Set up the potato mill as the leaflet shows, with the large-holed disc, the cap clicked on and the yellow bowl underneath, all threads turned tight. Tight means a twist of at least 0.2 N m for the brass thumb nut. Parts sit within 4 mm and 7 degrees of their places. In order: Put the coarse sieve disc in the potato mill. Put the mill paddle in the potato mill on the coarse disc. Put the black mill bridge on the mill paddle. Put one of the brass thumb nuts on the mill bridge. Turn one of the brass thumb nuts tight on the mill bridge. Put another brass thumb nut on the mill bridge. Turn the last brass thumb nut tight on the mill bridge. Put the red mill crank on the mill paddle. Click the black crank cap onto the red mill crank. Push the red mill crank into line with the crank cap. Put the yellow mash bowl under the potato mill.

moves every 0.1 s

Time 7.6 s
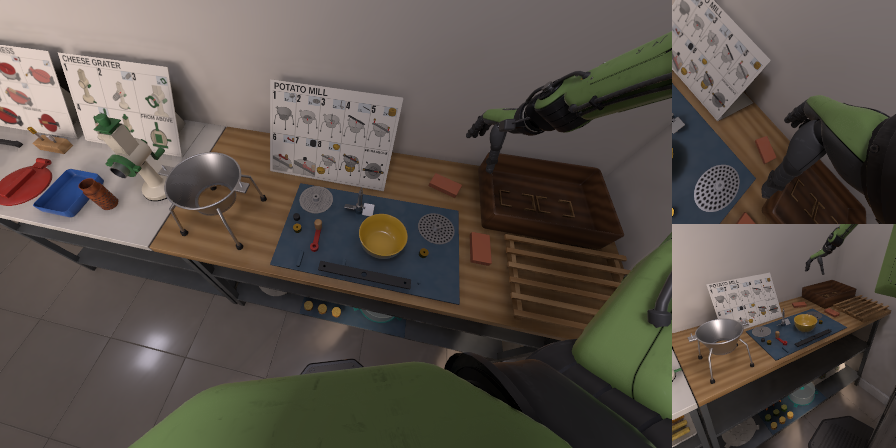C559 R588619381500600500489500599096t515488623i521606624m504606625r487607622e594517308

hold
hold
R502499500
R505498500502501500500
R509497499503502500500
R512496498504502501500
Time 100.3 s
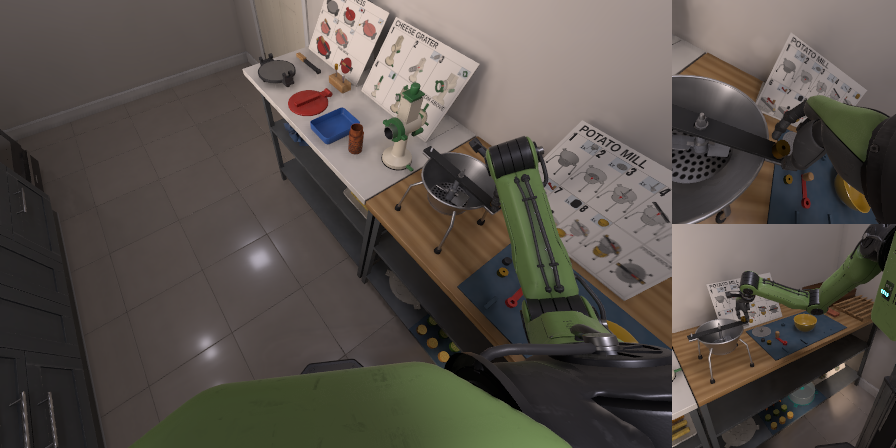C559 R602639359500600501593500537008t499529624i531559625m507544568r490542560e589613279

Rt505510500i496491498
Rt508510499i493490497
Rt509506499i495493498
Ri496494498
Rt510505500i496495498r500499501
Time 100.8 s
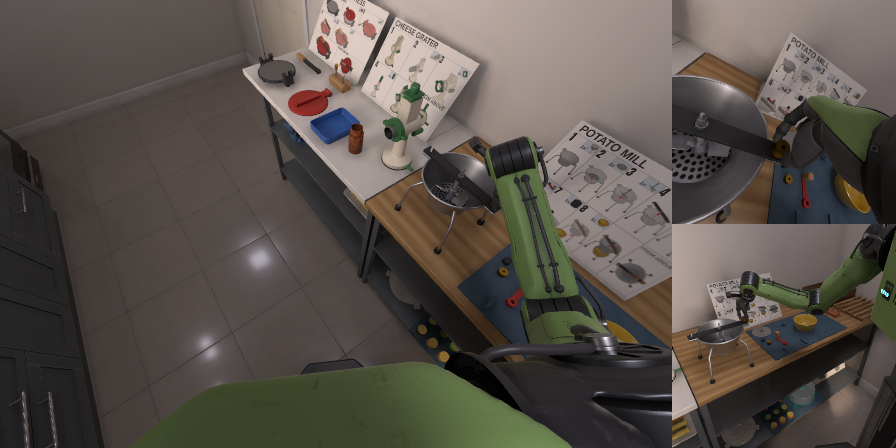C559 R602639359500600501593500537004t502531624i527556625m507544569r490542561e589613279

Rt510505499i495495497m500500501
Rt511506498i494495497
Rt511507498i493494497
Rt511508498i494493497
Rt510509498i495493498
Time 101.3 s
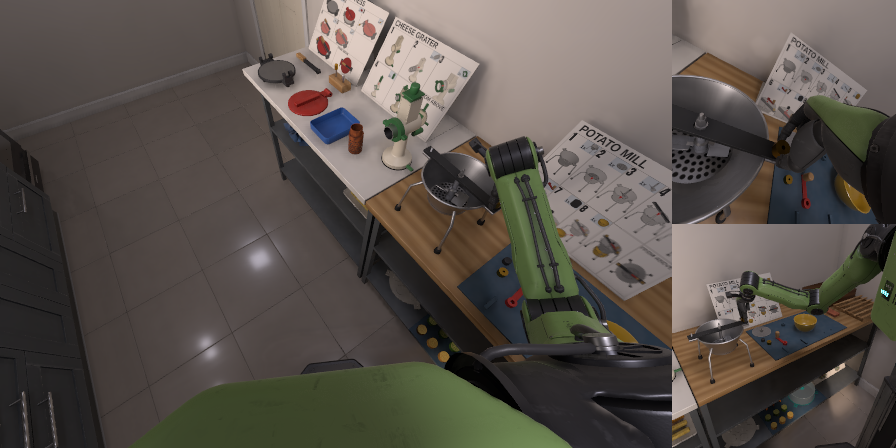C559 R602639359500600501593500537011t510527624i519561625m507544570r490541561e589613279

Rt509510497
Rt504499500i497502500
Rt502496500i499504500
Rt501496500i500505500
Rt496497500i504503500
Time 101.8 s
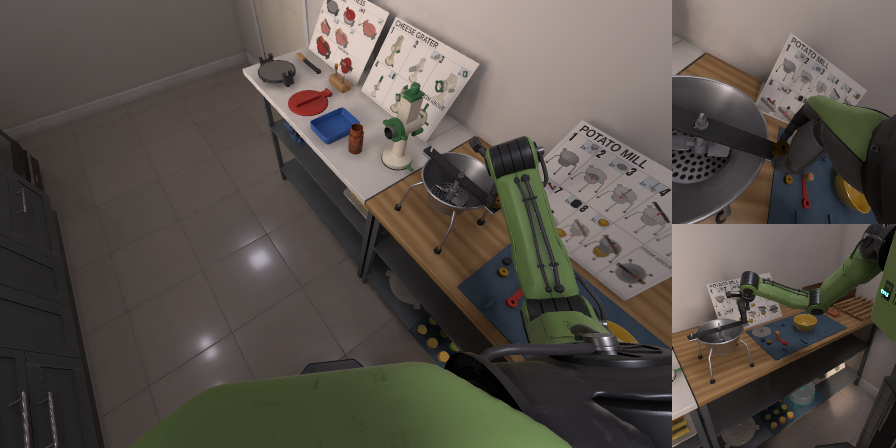C559 R602639359500600501593500537017t515523624i516566626m507544570r490541561e589613279

Rt490501500i510499500
Rt486505500i514495500
Rt487508500i512493500
Rt494508499i505492499
Rt502510499i498491498
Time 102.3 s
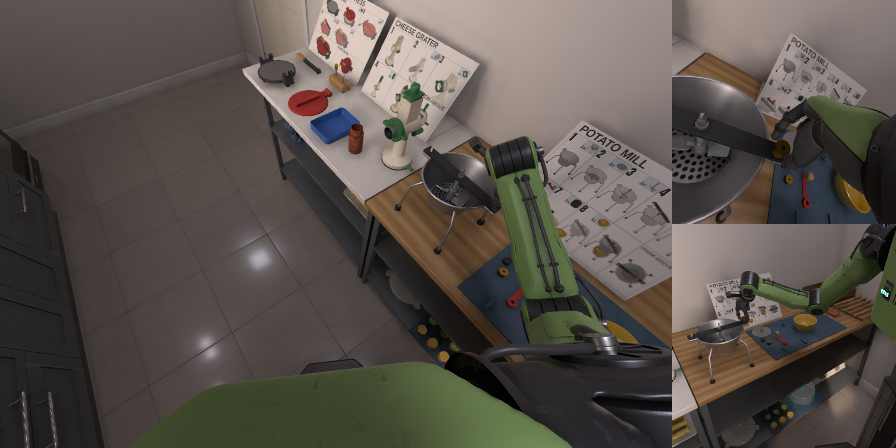C559 R602639359500600501593500537008t499529624i531559625m507544570r490541561e589613279

Rt508511499i494489497
Rt510507500
Ri495494498
Rt509505500i495495498
Rt510505499i494495498
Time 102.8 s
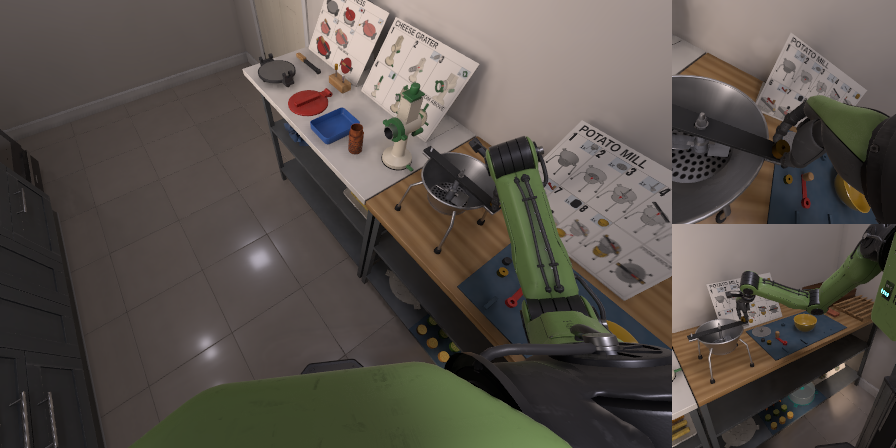C559 R602639359500600501593500537004t502531624i527556625m507544570r490541561e589613279

Rt511506498i494495497
Rt512507498i494494497
Rt511508498i494494497
Rt511509498i495493497
Ri496492497
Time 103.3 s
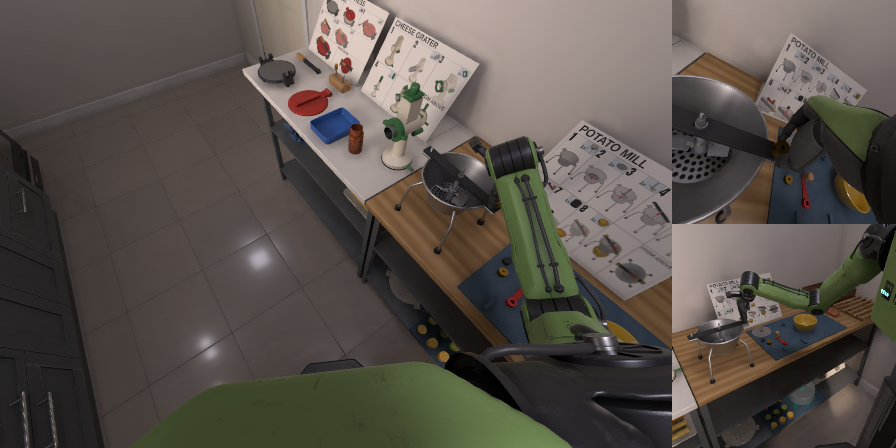C559 R602639359500600501593500537011t511527625i519561625m507544570r490541561e589613279

Rt504500500i497501500
Rt502497499i498503500
Rt502495499i500505500
Rt499497500i503504500
Rt492499500i508501500
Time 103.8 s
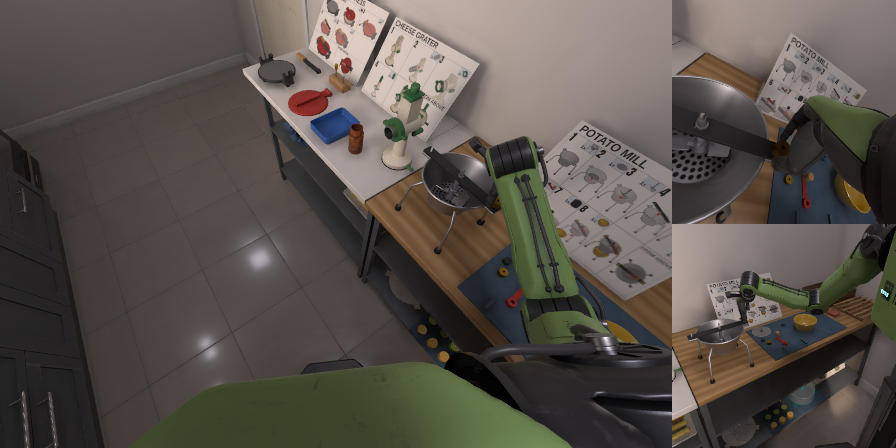C559 R602639359500600501593500537018t514522624i517567625m507544570r490541561e589613279

Rt486504500i512496500
Rt485508500i513493500
Rt491508500i508492500
Rt500509500i501492499
Rt507510499i495490497
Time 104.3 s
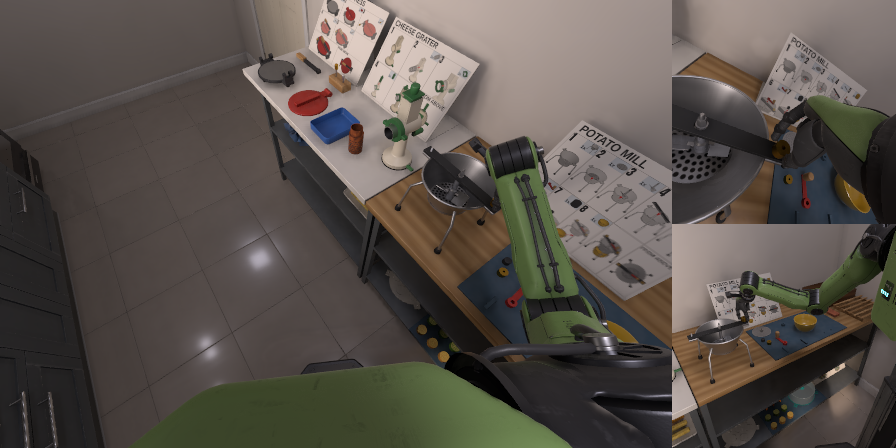C559 R602639359500600500593500537004t500531624i530556625m507544570r490541561e589613279

Rt509510499i494490497
Rt509506500i495494498
Rt509505500
Rt510505499i495495497
Rt510506498i494495497
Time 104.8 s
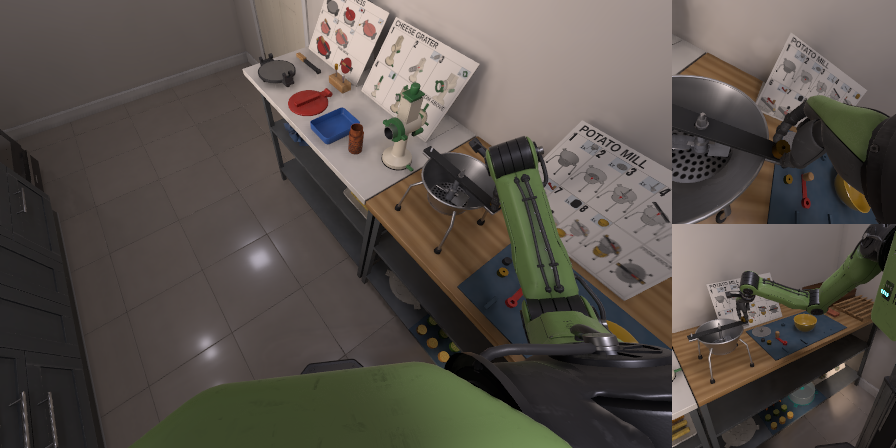C559 R602639359500600501593500537006t503530624i526557625m507544570r490541561e589613279

Rt511506498i493495497
Rt511507498i493494497
Rt511508498
Rt509510497i496492497
Rt508510497
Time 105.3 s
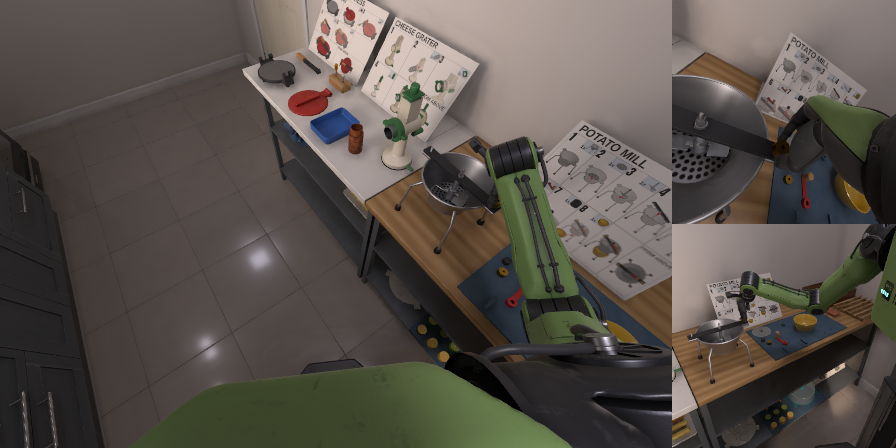C559 R602639359500600500593500537011t513526624i517561625m507544570r490541561e589613279

Rt503499500i498502500
Rt501496500i499505500
Rt500496500i501505500
Rt495498500i505503500
Rt489502500i511499500
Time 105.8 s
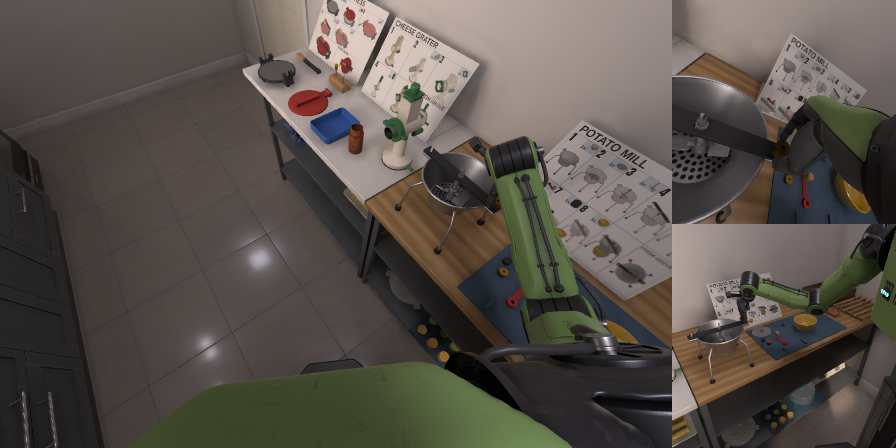C559 R602639359500600501593500537018t512522624i519566625m507544570r490541561e589613279

Rt485506500i514494500
Rt489508500i511492500
Rt496509500i504492500
Rt504510499i497491498
Rt508510499i493490497
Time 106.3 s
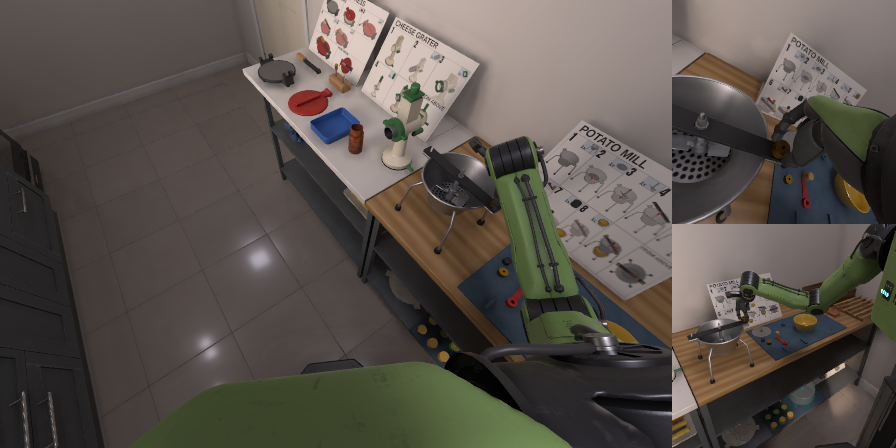C559 R602639359500600500593500537003t500532624i529555624m507544570r490541561e589613279

Rt509507500
Ri495494498
Rt509506499i495495498
Rt510506499i495495498
Rt511506498i494495497
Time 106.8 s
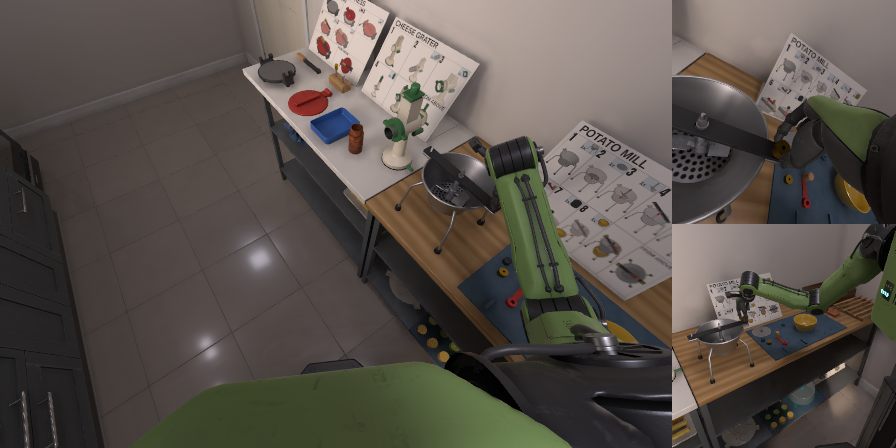C559 R602639359500600501593500537007t504529625i525558625m507544570r490541561e589613279

Rt511507498i494494497
Rt511508497i494493497
Rt510509497i495492497
Rt509510497
Rt503500500i497502500
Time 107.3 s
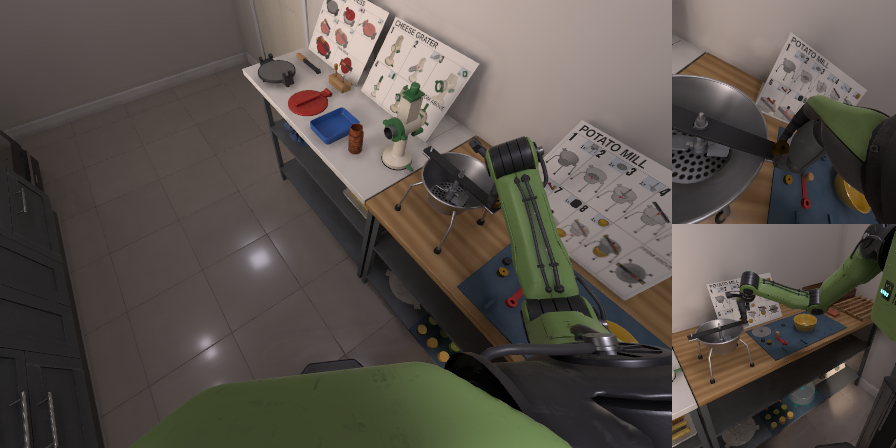C559 R602639359500600500593500537012t514526624i516561625m507544570r490541561e589613279

Rt502497500i499504500
Rt501496500i500505500
Rt497497500i503504500
Rt490500500i509500500
Rt485505500i513496500
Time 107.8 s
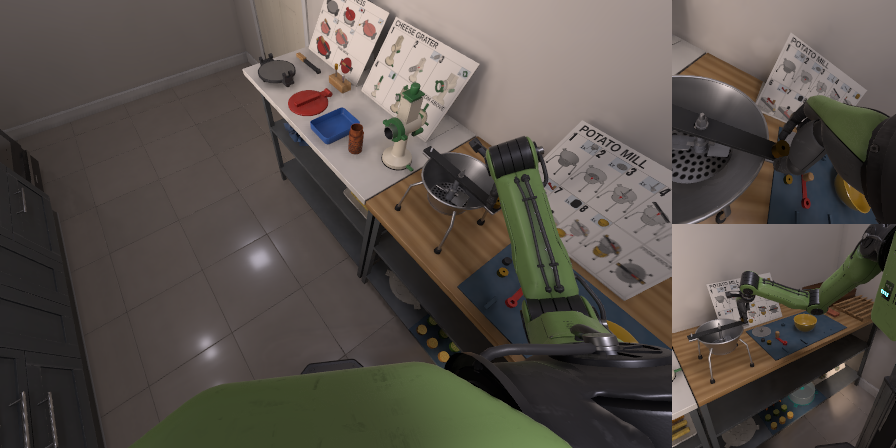C559 R602639359500600501593500537018t509522624i522566625m507544570r490541561e589613279

Rt486508500i513493500
Rt493508500i507492500
Rt502509500i500491499
Rt507510499i494490498
Rt508510499i493490497
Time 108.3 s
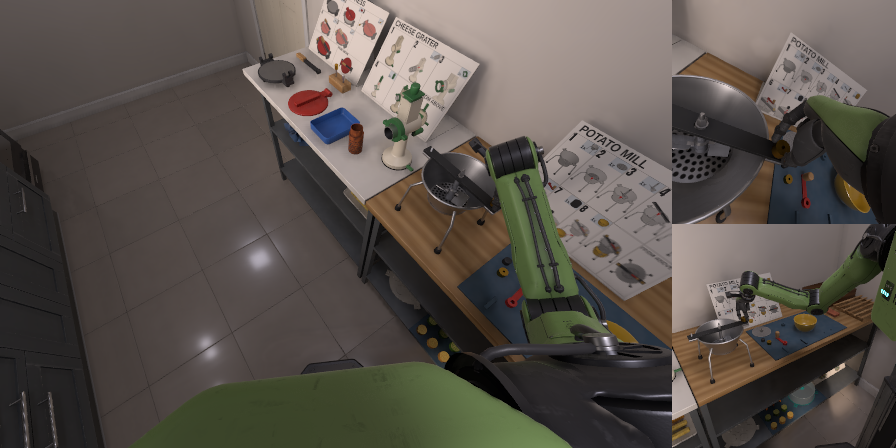C559 R602639359500600501593500537002t501532624i529555625m507544570r490541561e589613279

Rt509506499i495494498
hold
Rt510505499i495495497
Rt511506499i494495497
Rt511507498i493495497
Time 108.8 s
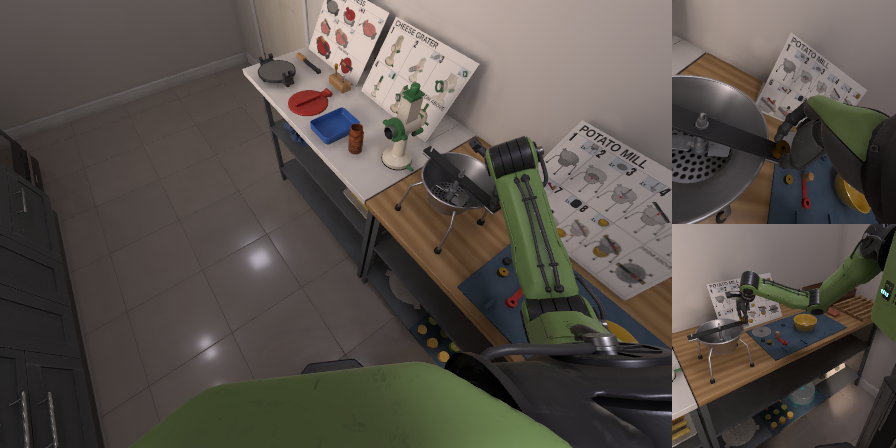C559 R602639359500600501593500537008t505528625i524559625m507544570r490541561e589613279

Rt511508498i494494497
Rt511509497i495493497
Ri496492497
Rt508510497
Rt502498500i498503500
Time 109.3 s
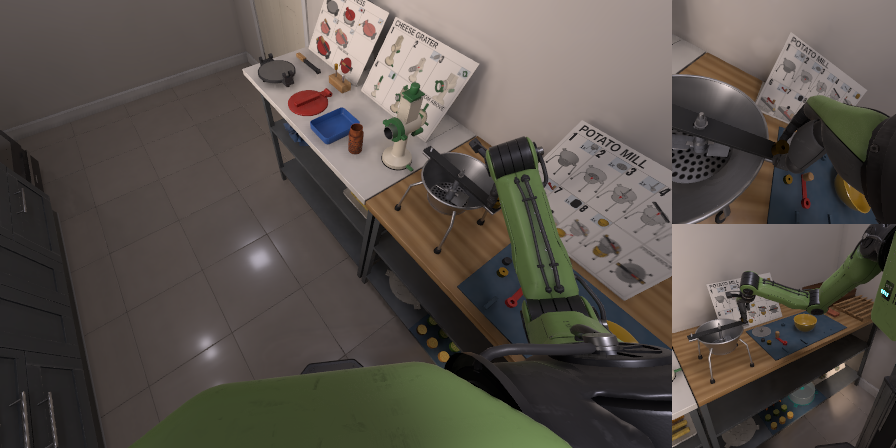C559 R602639359500600500593500537012t515526624i516561625m507544570r490541561e589613279

Rt501496500i499506500
Rt498496500i501505500
Rt493499500i506502500
Rt487503500i512497500
Rt486507500i514493500
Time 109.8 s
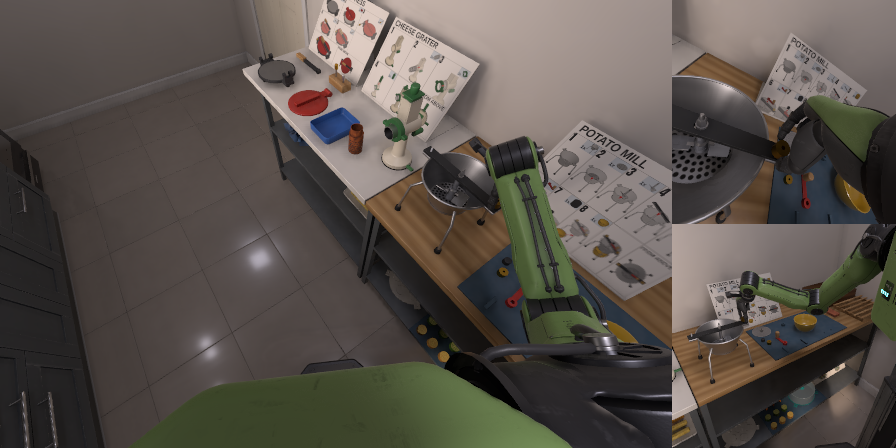C559 R602639359500600501593500537015t505524624i525565625m507544570r490541561e589613279

Rt491508500i510492500
Rt498508499i502492499
Rt505510499i496491498
Rt508510499i493490497
R500500500t509506500i495493498
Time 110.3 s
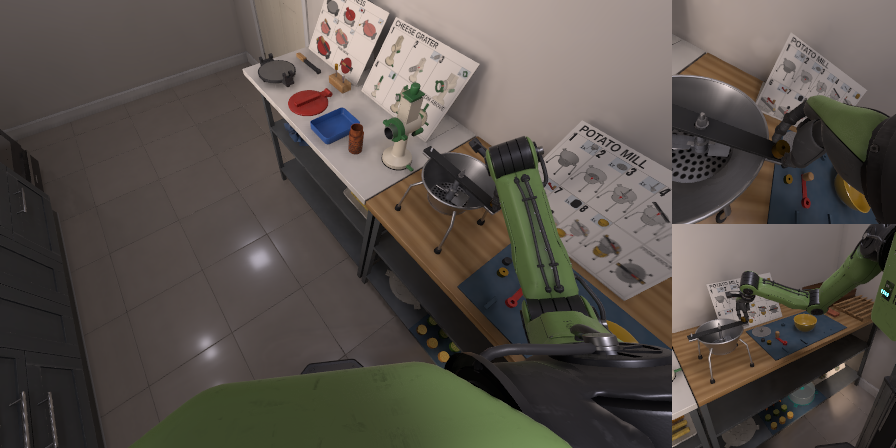C559 R602639359500600501593500537003t501532624i528556625m507544570r490541561e589613279

Ri496494498
Rt509506499i495495498
Rt510506499
Rt511506498i494495497
Rt511507498i493494497
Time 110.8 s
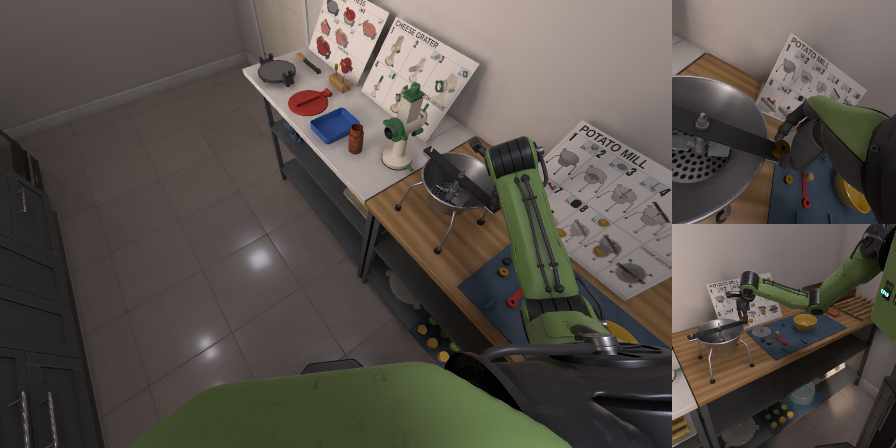C559 R602639359500600501593500537008t506528624i524559625m507544570r490541561e589613279

Rt511508498
Rt510509497i495492497
Rt508510497
Rt503499500i497502500
Rt502496500i499505500
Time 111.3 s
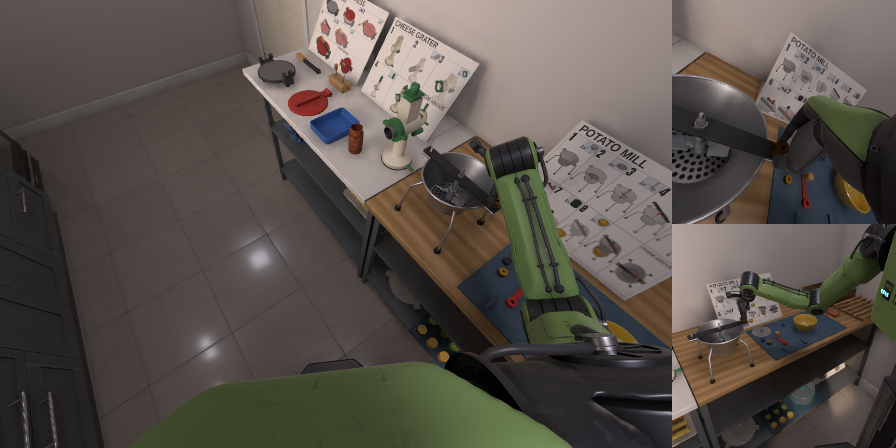C559 R602639359500600501593500537013t514525624i516563625m507544570r490541561e589613279

Rt501496500i500505500
Rt496498500i504503500
Rt490501500i510499500
Rt485506500i513495500
Rt487508500i512493500
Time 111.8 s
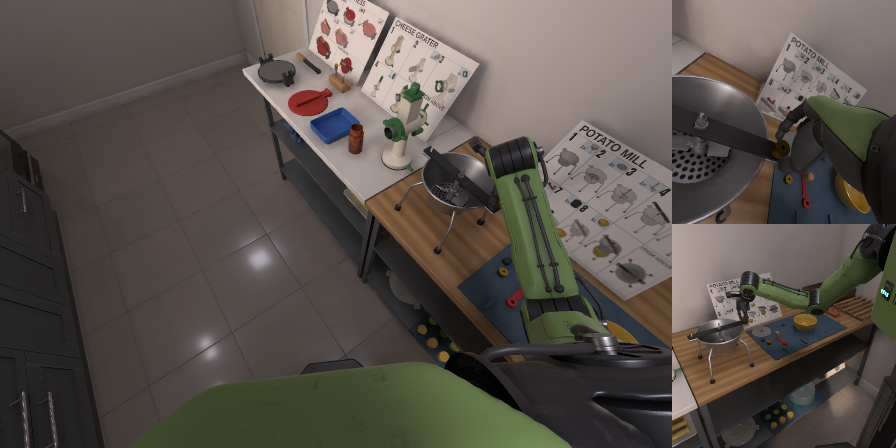C559 R602639359500600501593500537013t503525625i528563625m507544570r490541561e589613279

Rt494508500i505492500
Rt503509499i498491498
Rt508510499i494489497
Rt510507500
Ri496494498
Ri495495498
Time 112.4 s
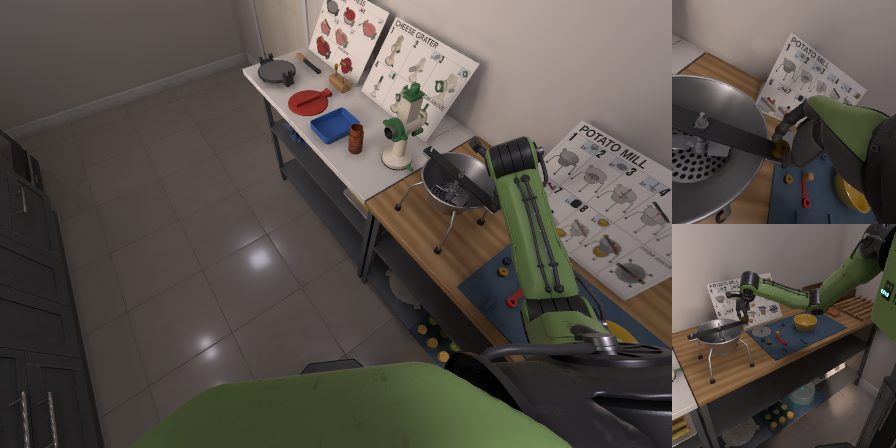C559 R602639359500600501593500537003t502532625i529555625m507544570r490541561e589613279

Rt510506499i494495498
Rt511506498i494495497
Rt512506498i494494497
Rt512507498i494493497
Rt511509497i494493497
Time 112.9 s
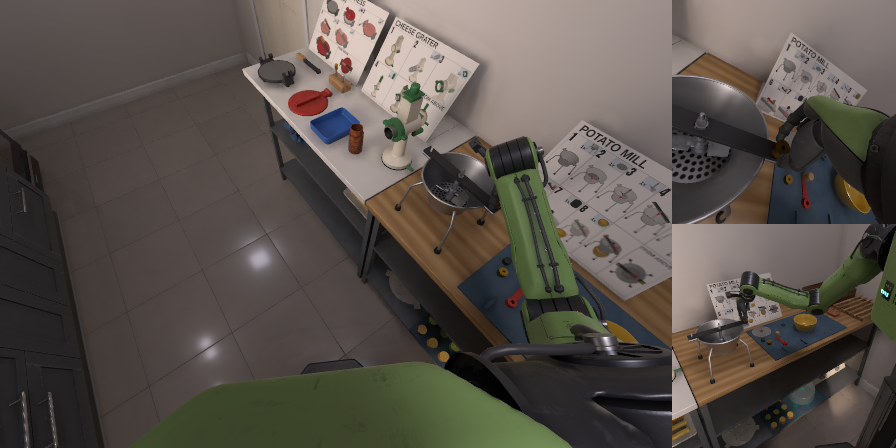C559 R602639359500600501593500537009t507527625i523560625m507544570r490541561e589613279

Rt509510497i495492497
Rt504500500i496501500
Rt502498500i498503500
Rt501496500i500505500
Rt499497500i503504500
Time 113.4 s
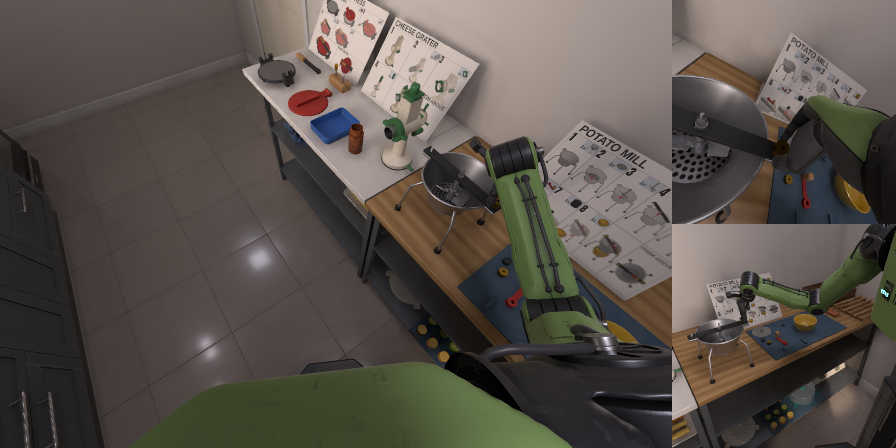C559 R602639359500600501593500537015t515524625i515564625m507544570r490541561e589613279

Rt492499500i508501500
Rt487504500i513496500
Rt485507500i513493500
Rt491508499i508492499
Rt500509500i501492499
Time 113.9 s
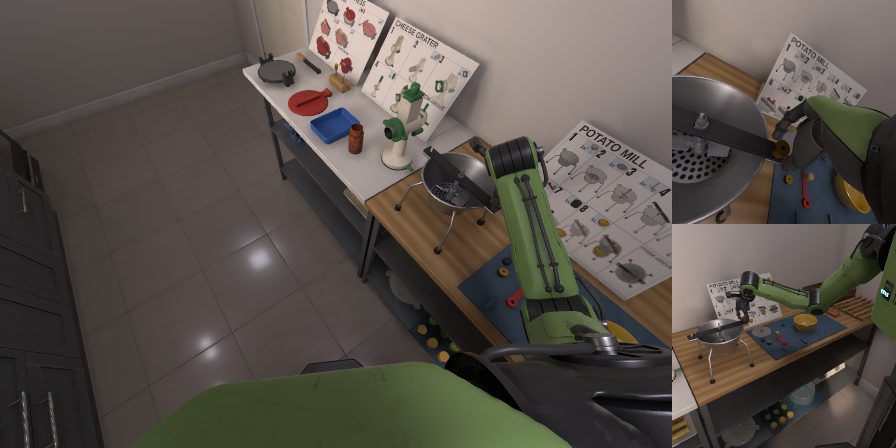C559 R602639359500600501593500537011t500527625i530561626m507544570r490541561e589613279

Rt507510499i495490498
Rt508510499i493490497
Rt509506499i495494498
Ri495494498
Rt510505499i495495497
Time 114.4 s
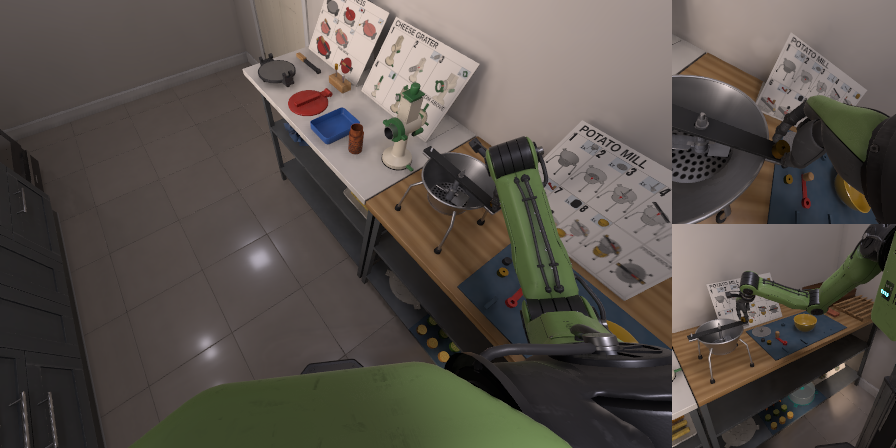C559 R602639359500600501593500537004t502531624i527556625m507544570r490541561e589613279

Rt510506499i494495497
Rt511506499i494495497
Rt512507498i494494497
Rt512508498i495493497
Ri495492497
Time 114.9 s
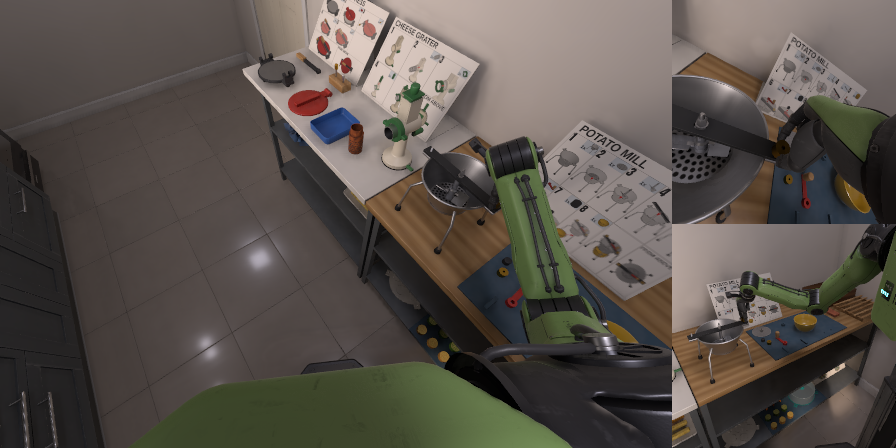C559 R602639359500600501593500537011t509527625i520561625m507544570r490541561e589613279

Rt508510497
Rt503499499i498502500
Rt501496499i500505500
Rt500496500i501505500
Rt494498500i505503500
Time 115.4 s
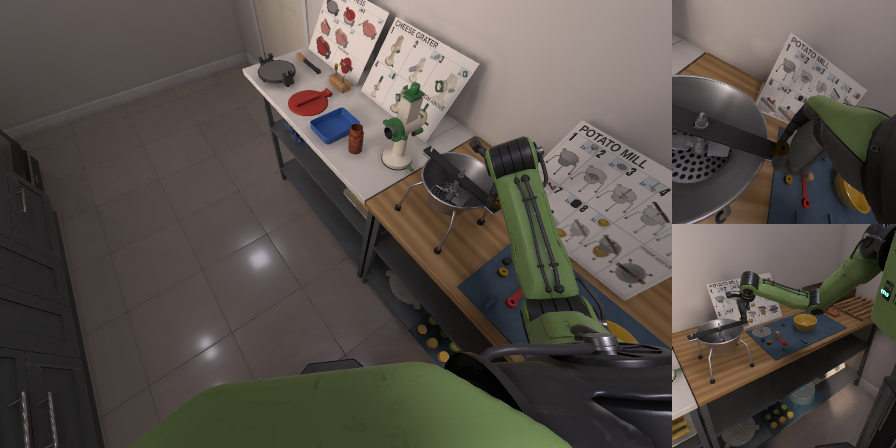C559 R602639359500600501593500537016t515524624i516565625m507544570r490541561e589613279

Rt488502500i511498500
Rt485506500i514494500
Rt489508500i511492500
Rt497509500i504492499
Rt504510500i497491499
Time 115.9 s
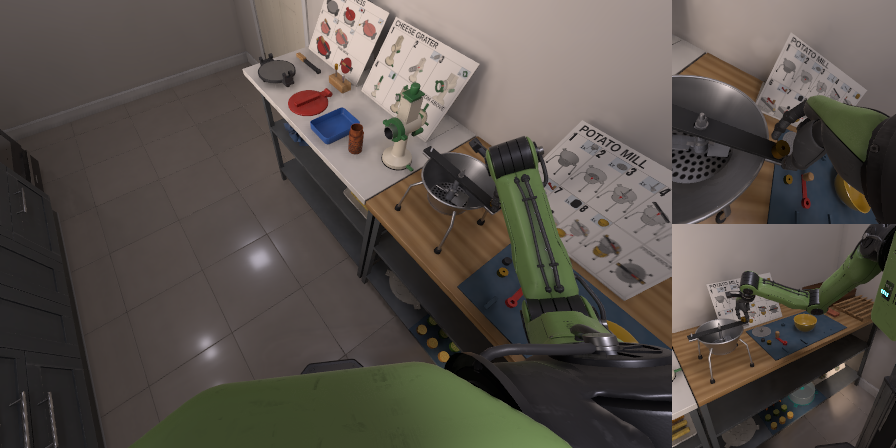C559 R602639359500600501593500537007t499530624i532559625m507544570r490541561e589613279

Rt508510499i493490497
Rt509507500i494493498
hold
Rt509505499i495494497
Rt510506499i495495498
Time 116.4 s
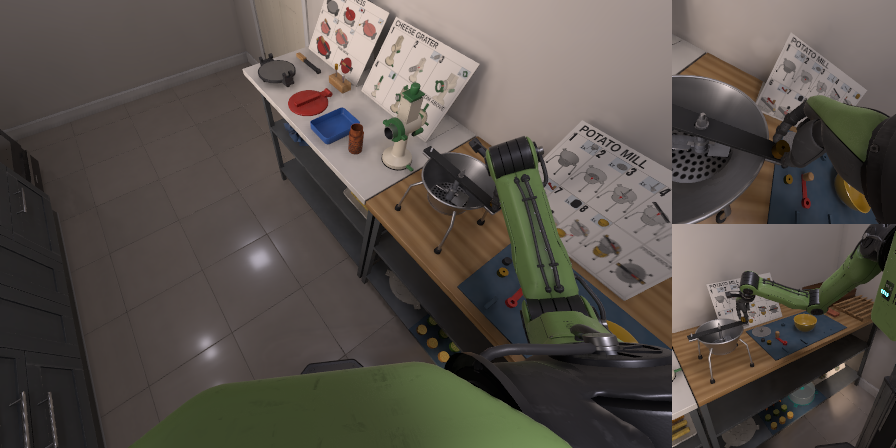C559 R602639359500600501593500537004t502531624i527557625m507544570r490541561e589613279

Rt511506498i494495497
Rt512507498i494494497
Rt512508498i494493497
Rt511509497i495492497
hold
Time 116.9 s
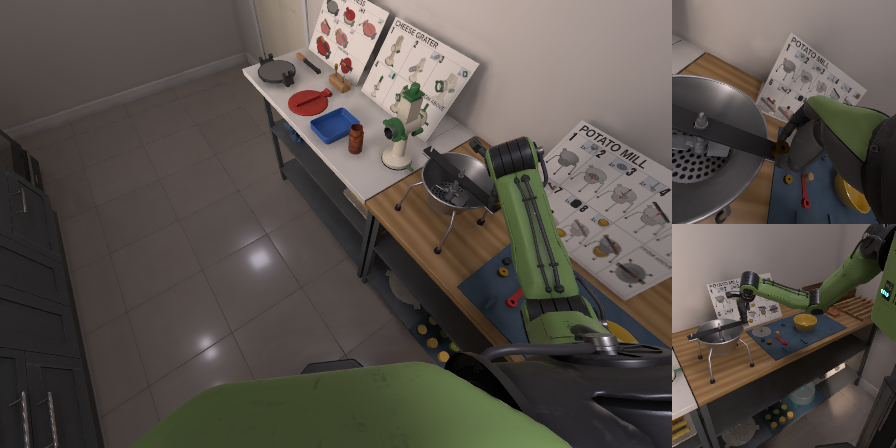C559 R602639359500600500593500537011t512526625i518561625m507544570r490541561e589613279

Rt503500500i497501500
Rt501497500i498504500
Rt501496500i500505500
Rt497497500i503504500
Rt491500500i509500500
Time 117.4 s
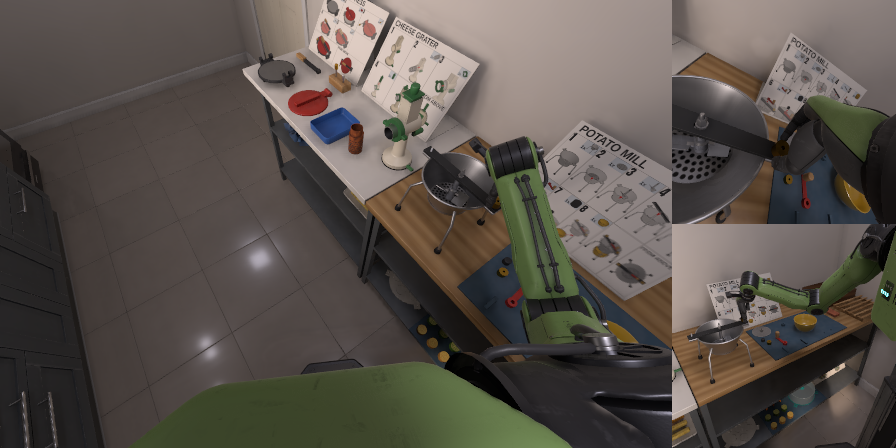C559 R602639359500600501593500537017t515523624i516565625m507544570r490541561e589613279

Rt486505500i513496500
Rt486508500i513493500
Rt493508500i507492500
Rt501509500i499491499
Rt507510499i494489497
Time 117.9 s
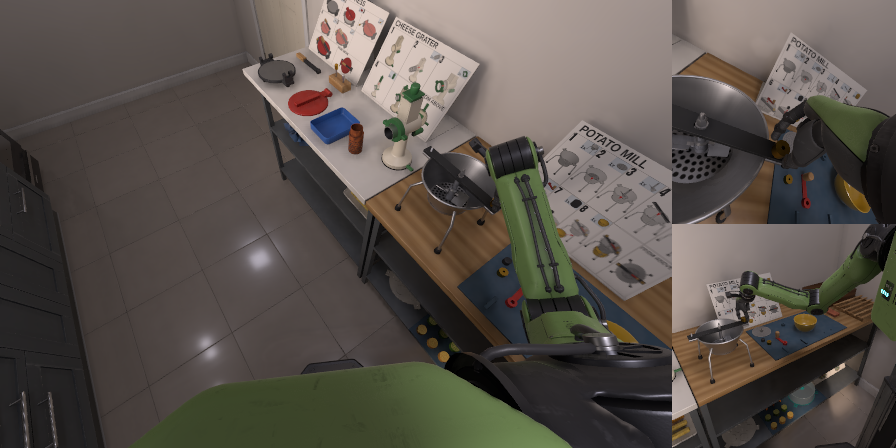C559 R602639359500600501593500537005t499531625i531557625m507544570r490541561e589613279

Rt508510499i494490497
Rt509506499i496494498
R500500500t509505499i495494498
Rt510505499i495495497
Rt511505499i494495497
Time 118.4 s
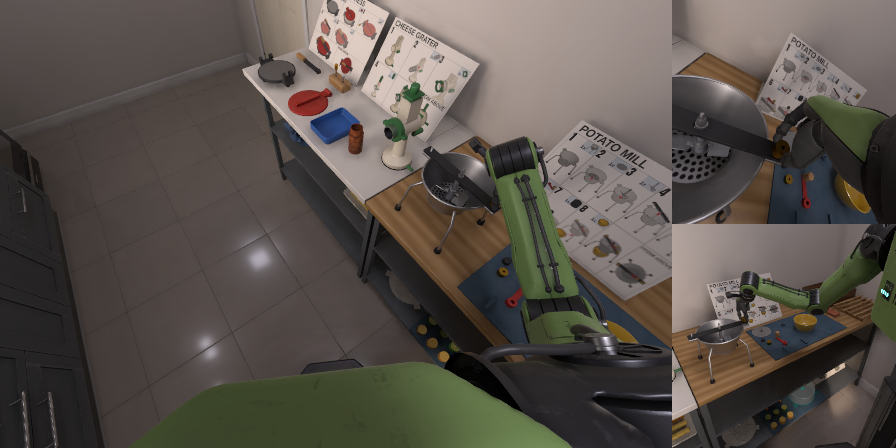C559 R602639359500600501593500537005t503530624i527557625m507544570r490541561e589613279

Rt512506498i494495497
Rt512507498i494494497
Rt511509498i494493497
Rt509510497i495492497
Rt507511497
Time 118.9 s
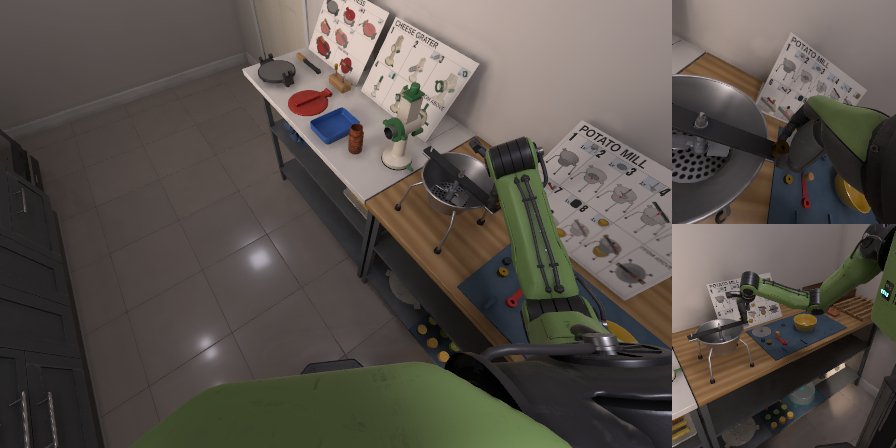C559 R602639359500600501593500537012t513526625i517562625m507544570r490541561e589614279

Rt502498500i498503500
Rt501496500i500505500
Rt499496500i502505500
Rt494498500i507502500
Rt488503500i512497500
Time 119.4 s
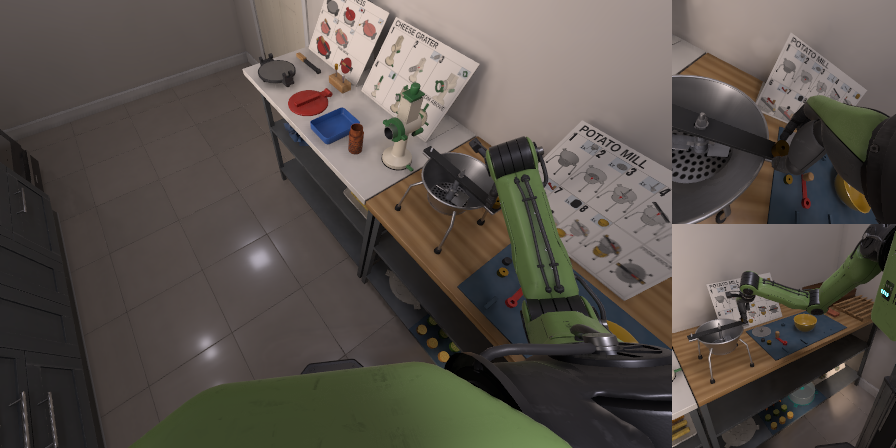C559 R602639359500600501593500537018t514523624i517566625m507544570r490541561e589613279

Rt485507500i513493500
Rt490508500i509492500
Rt498509499i502492499
Rt505510499i496491498
Rt508510499i494490497
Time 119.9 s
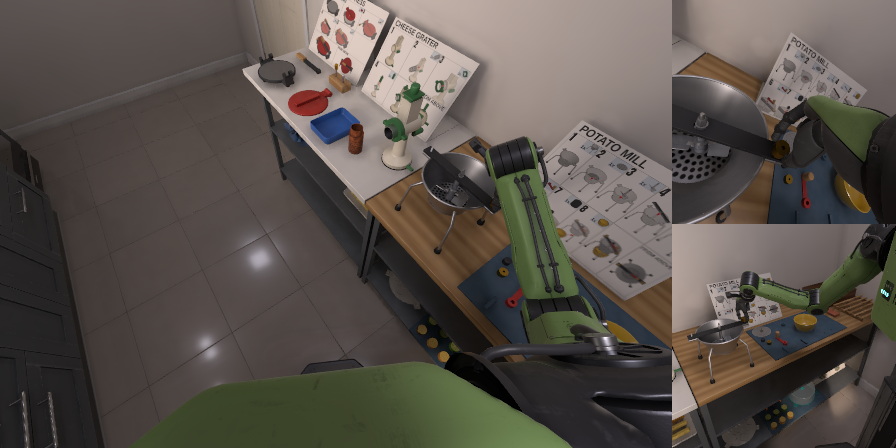C559 R602639359500600500593500537003t500532624i530556625m507544570r490541561e589614279

R500500500t509506500i495493498
Ri495494498
Rt509505499
Rt510505499i494495498
Rt511506498i494495497
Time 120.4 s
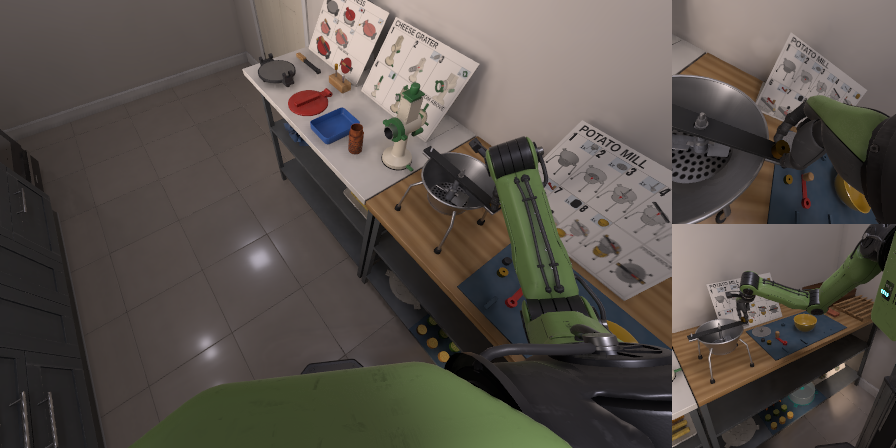C559 R602639359500600501593500537006t504530624i525558625m507544570r490541561e589613279

Rt512507498i493494497
Rt512508498i494493497
Rt511509498i495492497
hold
Rt503499500i498502500
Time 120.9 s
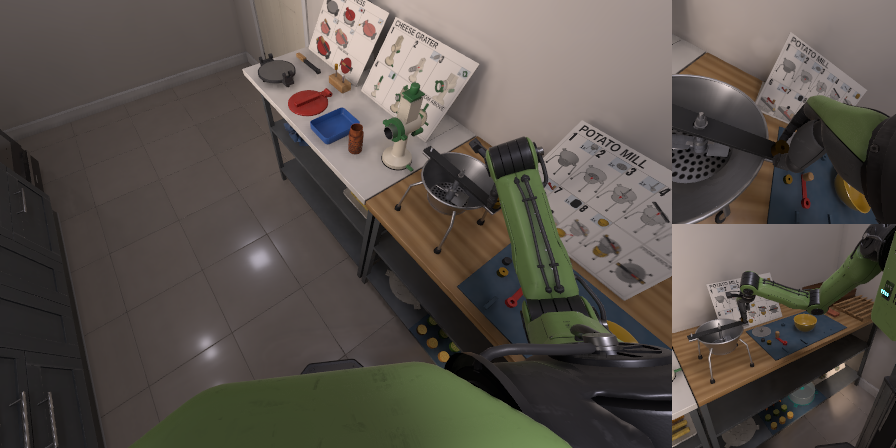C559 R602639359500600501593500537012t514526625i516562625m507544570r490541561e589613279

Rt501496499i499505500
Ri500505500
Rt496498500i504503500
Rt490501500i510499500
Rt486505500i514495500
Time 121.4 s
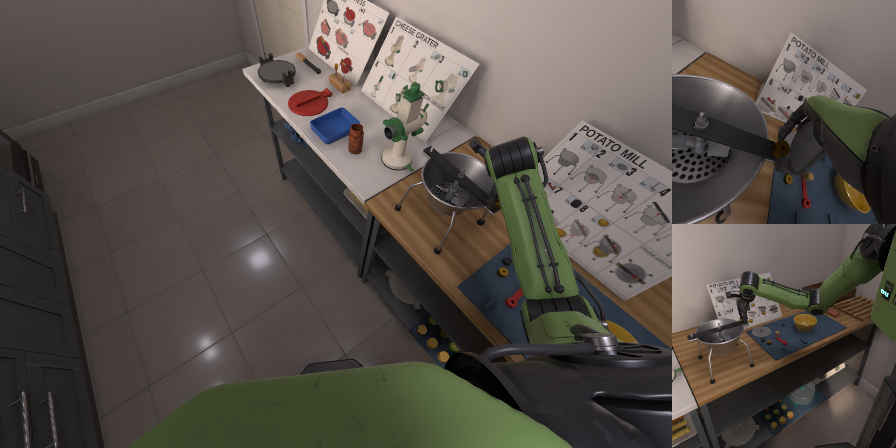C559 R602639359500600501593500537017t508523624i523566625m507544570r490541561e589614279

Rt487508500i512493500
Rt494508500i505492499
Rt503510500i498491499
Rt508511499i494489497
Rt509507500i494492498
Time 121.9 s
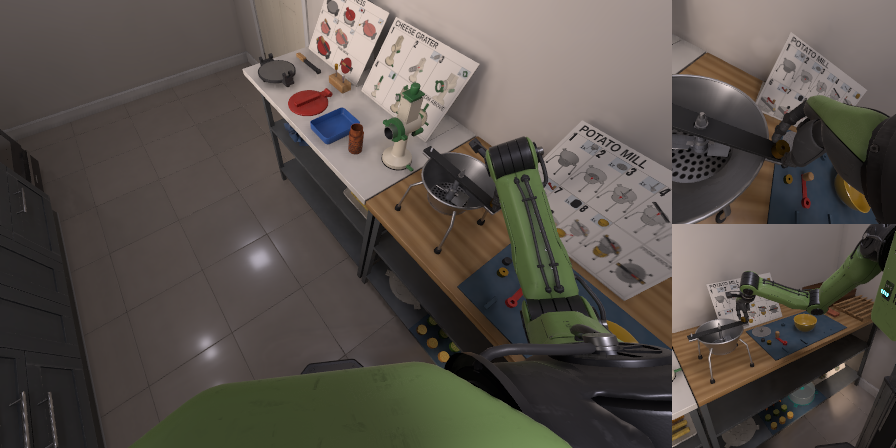C559 R602639359500600500593500537002t501533624i529556625m507544570r490541561e589614279

hold
Rt509505499i495494497
Rt510505499i495494497
Rt511505498i494495497
Rt512506498i494494497
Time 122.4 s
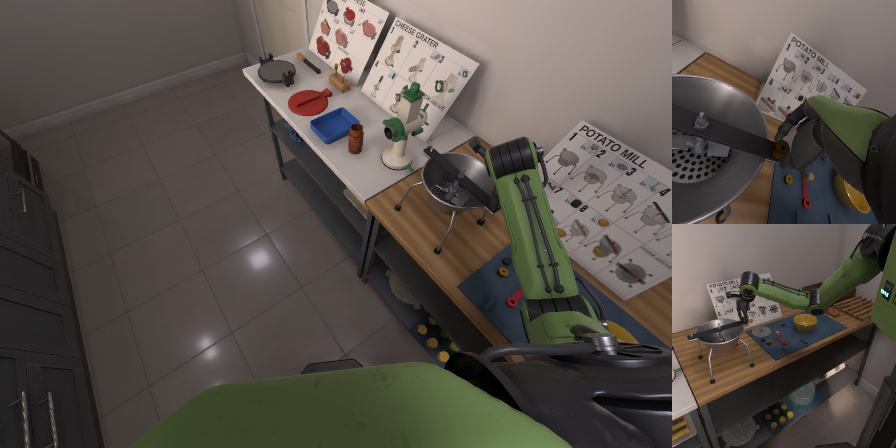C559 R602639359500600501593500537008t505529624i524559625m507544570r490541561e589613279

Rt512507498i494494497
Rt511509498i495493497
Ri496492497
Rt504500500i496501500
Rt503498499i498503500
